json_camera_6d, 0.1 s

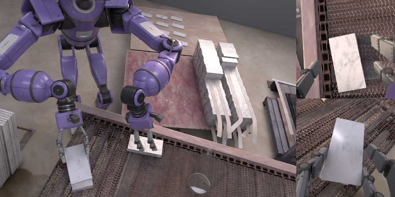R -279 208 913, 14 98 13, -91 18 -36, 75. L 7 165 1018, 25 70 67, -13 71 -70, 107. Camera 942, 14 -67 -73
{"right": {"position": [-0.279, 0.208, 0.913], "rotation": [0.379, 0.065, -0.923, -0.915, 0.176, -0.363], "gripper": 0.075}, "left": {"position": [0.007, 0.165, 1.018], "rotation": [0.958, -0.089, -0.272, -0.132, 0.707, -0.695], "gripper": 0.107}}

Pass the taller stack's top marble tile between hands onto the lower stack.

{"right": {"position": [-0.279, 0.213, 0.921], "rotation": [0.333, 0.081, -0.939, -0.936, 0.150, -0.319], "gripper": 0.062}, "left": {"position": [0.008, 0.171, 1.027], "rotation": [0.955, -0.093, -0.282, -0.133, 0.716, -0.686], "gripper": 0.107}}
